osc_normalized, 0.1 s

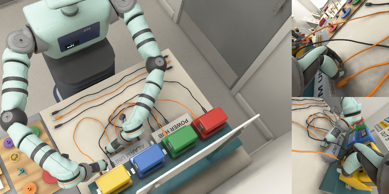R 626 -181 119, 0 0 -100, 12 99 0, 0, tips 15 31 90, 16 45 92, 6 37 56. L 561 -85 18, -1 4 -100, -12 99 4, 0, tips 16 -30 90, 16 -44 92, 6 -37 56. Base. Camera 857 -212 1290, -32 27 -91, 51 86 8

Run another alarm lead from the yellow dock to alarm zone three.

[-0.003, 0.000, 0.002, 0.000, 0.000, 0.000, 0.81, 0.000, 0.000, 0.000, 0.001, 0.013, 0.001, 0.000, -0.006, 0.016, 0.000, 0.000, 0.000, 0.000, 0.000, 0.000, 0.82, -0.001, 0.007, 0.003, -0.001, -0.010, 0.000, 0.000, 0.000, 0.000, 0.000, 0.000, 0.000]
